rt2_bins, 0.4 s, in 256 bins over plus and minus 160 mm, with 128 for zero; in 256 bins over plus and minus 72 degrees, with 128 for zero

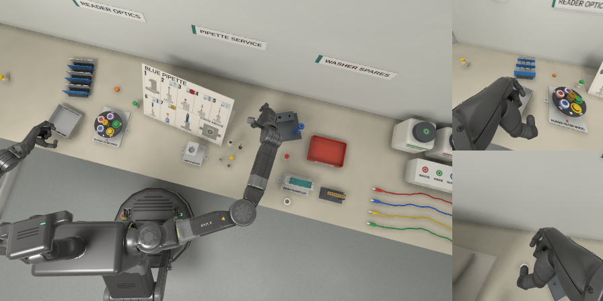R 533 -629 136, 23 39 -89, 86 -50 1, 29, tips 16 16 107, 16 77 107, 6 43 74, -10 40 66, -22 39 60. L 458 256 142, 15 -64 -76, -97 -25 2, 28, tips 16 -17 107, 16 -77 108, 6 -43 74, -10 -40 66, -21 -39 60. Base. Camera 150 -481 1357, 18 -1 -98, -2 -100 0

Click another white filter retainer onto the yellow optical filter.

0 132 122 67 125 130 112 179 128 128 128 128 128 128 128 128 128 128 128 128 128 128 128 128 128 128 128 128 128 179 128 128 128 128 128 128 128 128 128 128 128 128 128 128 128 128 128 128
